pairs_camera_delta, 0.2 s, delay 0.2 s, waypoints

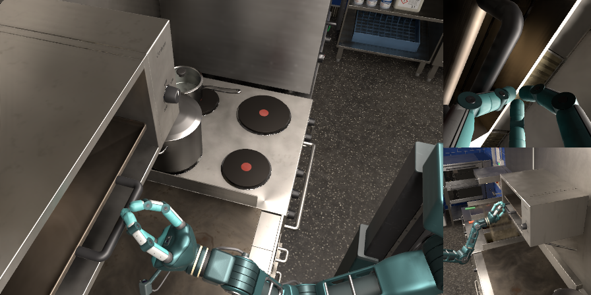R -160 119 745, -61 -63 -47, 74 -24 -63, 6, tips 0 -11 152, 10 6 152, -10 6 152. Camera 2187, 0 -64 -77

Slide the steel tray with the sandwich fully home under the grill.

position x=-14 y=-3 z=+4 rotation rx=+0.6 ry=+0.5 rz=+0.1 grip=+4 thumb thumb_x=+0 thumb_y=-6 thumb_z=+2 index index_x=+0 index_y=+0 index_z=+0 middle middle_x=+0 middle_y=+0 middle_z=+0
